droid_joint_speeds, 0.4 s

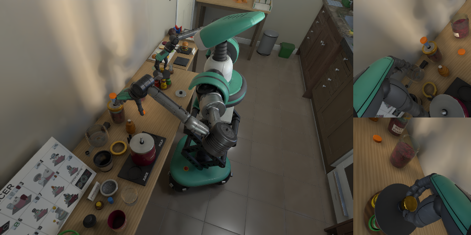R joints 115 78 -119 120 95 -43 -10, 442 -222 143, -1 0 -100, 66 75 0, 27, tips 15 25 124, 25 67 126, 6 68 125, -10 42 56, -22 42 51. L joints 77 115 -46 123 116 -71 -5, 344 392 355, 0 0 -100, -94 34 0, 96, tips 15 12 123, 21 -106 124, 4 -106 125, -13 -107 122, -28 -104 102. Torso joints 266. Base. Camera -7 931 996, 17 -64 -75, -95 -31 6

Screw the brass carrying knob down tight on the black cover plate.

[-0.09, -0.09, 0.08, 0.44, -1.55, -0.60, 2.68, 0.88, 0.000, 0.000, 0.000, 0.000, 0.000, 0.000, 0.000, 0.000, 0.000, 0.000, 0.000, 0.000, 0.000, 0.000, 0.000, 0.00, 0.00, 0.00, 0.00, 0.00, 0.00, 0.00, 0.00, 0.000, 0.000, 0.000, 0.000, 0.000, 0.000, 0.000, 0.000, 0.000, 0.000, 0.000, 0.000, 0.000, 0.000, 0.000, 0.000, 0.000, 0.000, 0.000]
